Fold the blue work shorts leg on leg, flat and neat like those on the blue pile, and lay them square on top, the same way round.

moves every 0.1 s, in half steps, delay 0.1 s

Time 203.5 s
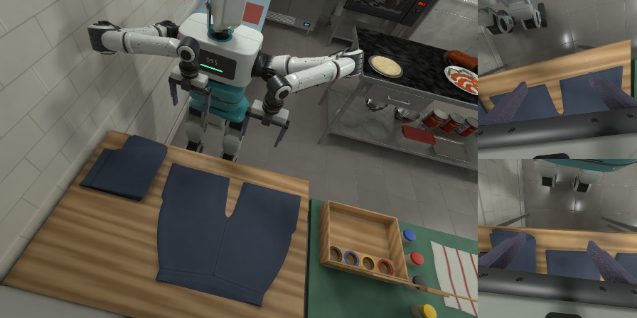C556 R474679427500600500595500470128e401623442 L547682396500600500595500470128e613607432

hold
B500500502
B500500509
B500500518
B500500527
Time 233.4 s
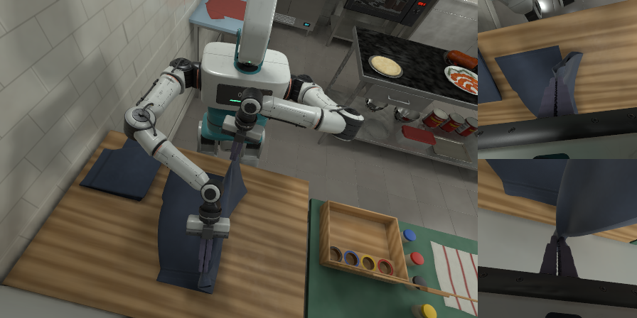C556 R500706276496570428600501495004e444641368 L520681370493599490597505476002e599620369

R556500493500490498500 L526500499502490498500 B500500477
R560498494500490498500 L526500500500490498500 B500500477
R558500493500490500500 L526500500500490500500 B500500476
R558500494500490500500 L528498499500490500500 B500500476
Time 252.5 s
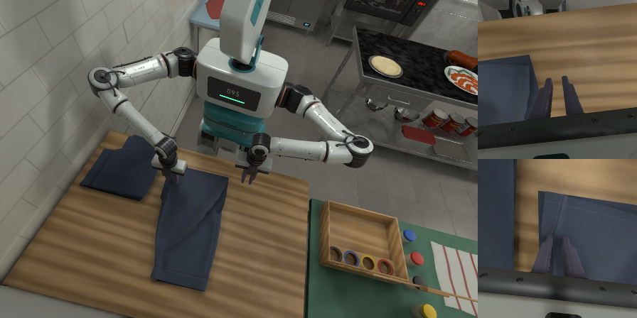C556 R459739369500600500598500480020e403644411 L538714362500600501599500487020e611634355

L479502476500476500500e477494492
L478504472500474500500e477492492
L477504471498472501500
L475504471498470501500
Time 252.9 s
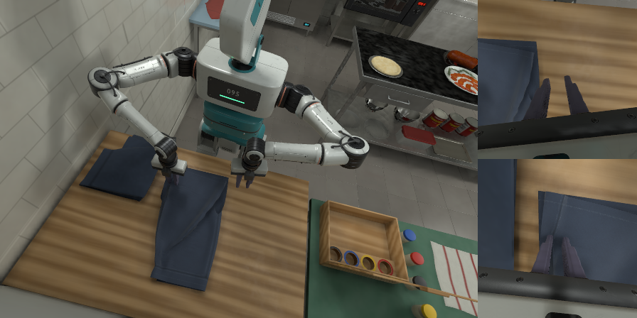C556 R459739369500600500598500480020e403644411 L533714357500600501600500507030e606633353

L474504470500470500500
L471506467500468500500
L471508467498466501500
L473508466498464501500
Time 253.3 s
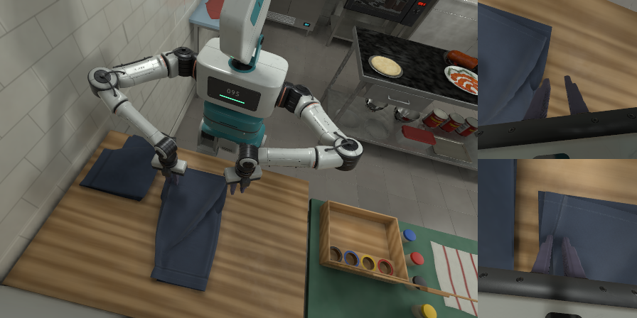C556 R459739369500600500598500480020e403644411 L527715350500600501595500531030e600634350

L473510466500464500500
L471510467500464500500
L469510467498464501500
L472512468498464501500
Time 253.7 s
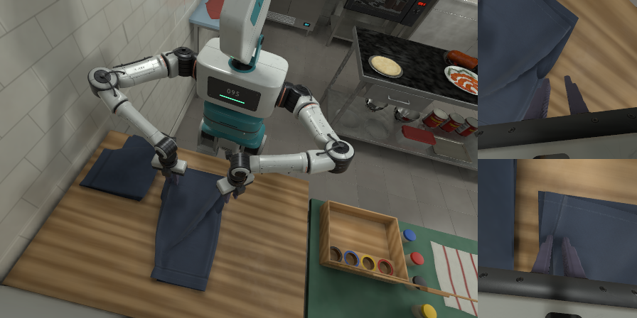C556 R459739369500600500598500480020e403644411 L521718342500600500582500557030e593635349

L472514468500464500500
L472514468500464500500
L472516470498466501500e468504496
L475520471498468501500e466504497
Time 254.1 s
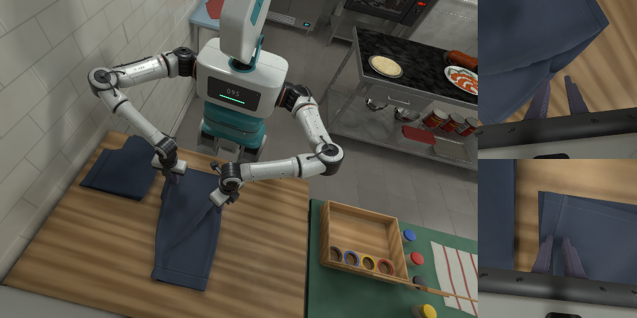C556 R459739369500600500598500480020e403644411 L514721335500600501563499577030e585637347

L478522472500468500500
L478524474500470500500
L480526478498472501500
L482528482498474501500
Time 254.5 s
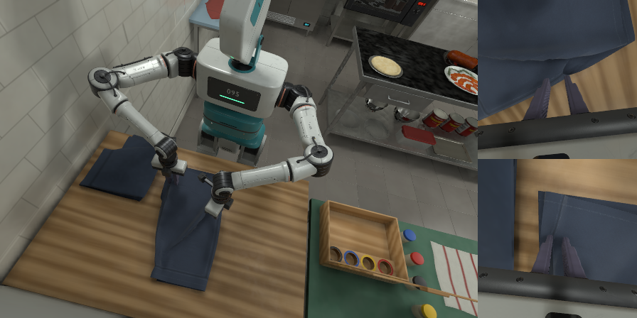C556 R459739369500600500598500480020e403644411 L509727329500600501540499591030e579640347

L485528485498476501500
L486532488498478501500
L490538491500482500500
L492540492500486500500
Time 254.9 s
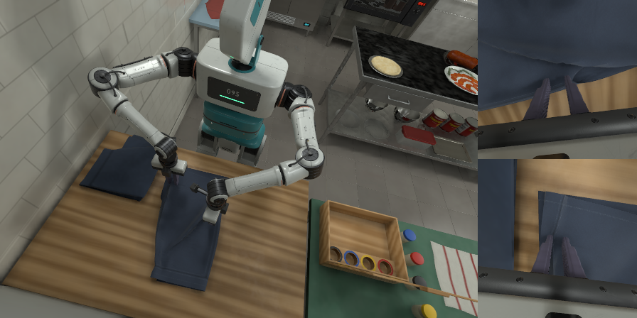C556 R459739369500600500598500480020e403644411 L506734326500600500524500597030e574645347

L496526495500492500500
L498508501
hold
L500500500498500501500
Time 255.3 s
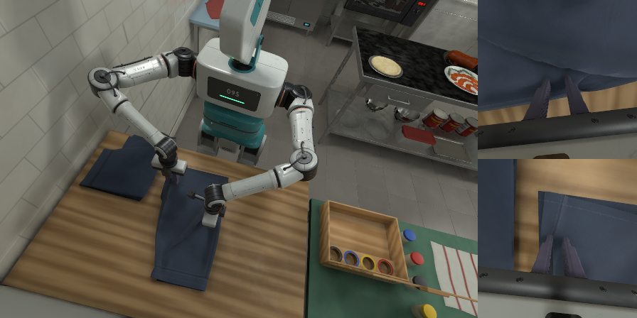C556 R459739369500600500598500480020e403644411 L505737326500600500521499598030e573647347

hold
hold
hold
L500502500
L500506500502498499500
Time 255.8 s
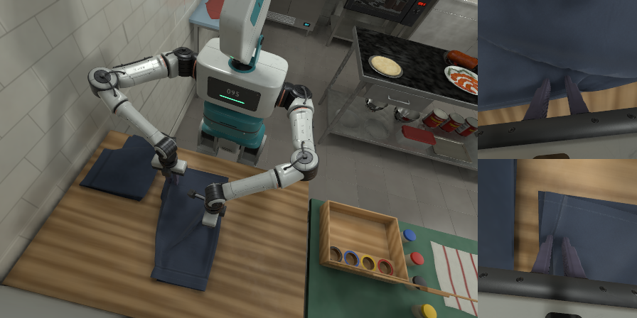C556 R459739369500600500598500480020e403644411 L505737326500600500521500598030e574647347

L500508500
L500506500
L499506498
L499506498
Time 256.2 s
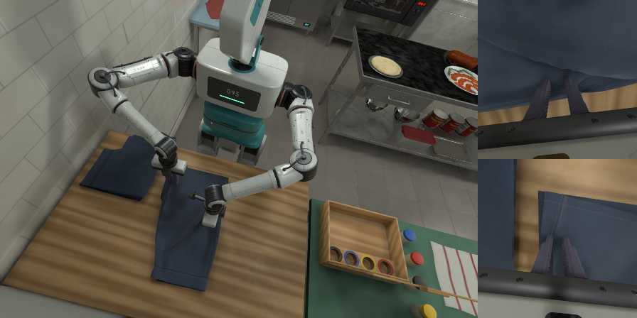C556 R459739369500600500598500480020e403644411 L505739326500600500520499598030e573648347

L500506500
hold
L500504500
hold
L502504499
L508506499
